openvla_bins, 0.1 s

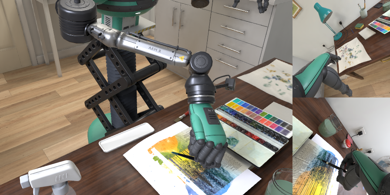R 118 150 589, -31 87 39, 43 49 -75, 0, tips 18 34 107, 19 53 108, 7 44 67, -10 41 59, -21 41 54. L 421 -373 1068, 0 84 55, -72 -38 58, 96, tips 15 12 123, 21 -106 124, 4 -106 125, -13 -107 122, -28 -104 102. Base. Camera 1270, 0 -84 -55

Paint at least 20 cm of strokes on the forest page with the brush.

122 123 136 128 128 128 0 128 128 128 128 128 128 128 128 128 128 128 128 128 128 128 128 128 128 128 128 128 255 128 128 128 128 128 128 128 128 128 128 128 128 128 128 128 128 128 128
